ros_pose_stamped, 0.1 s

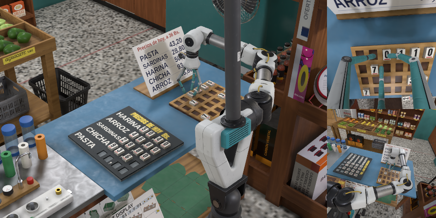R 604 -397 54, 0 1 -100, -51 -86 -1, 42, tips 0 -27 199, 24 14 200, -24 14 199. Base. Camera -830 1106 1383, 60 -56 -57, -67 -74 1
pose: {position: {x: 0.6043, y: -0.3966, z: 0.0540}, orientation: {x: -0.965, y: 0.262, z: 0.002, w: 0.004}}
gripper: {position: 0.0418}
thumb: {thumb_x: 0.0000, thumb_y: -0.0270, thumb_z: 0.1992}
index: {index_x: 0.0239, index_y: 0.0138, index_z: 0.1998}
middle: {middle_x: -0.0237, middle_y: 0.0136, middle_z: 0.1995}
base: {forward: 0.0000, left: 0.0000, turn_left: 0.000}

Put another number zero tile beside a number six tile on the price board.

pose: {position: {x: 0.6100, y: -0.4160, z: 0.0479}, orientation: {x: -0.972, y: 0.234, z: 0.001, w: -0.002}}
thumb: {thumb_x: 0.0000, thumb_y: -0.0274, thumb_z: 0.1992}
index: {index_x: 0.0238, index_y: 0.0138, index_z: 0.1999}
middle: {middle_x: -0.0238, middle_y: 0.0137, middle_z: 0.1999}
base: {forward: 0.0001, left: -0.0001, turn_left: 0.000}
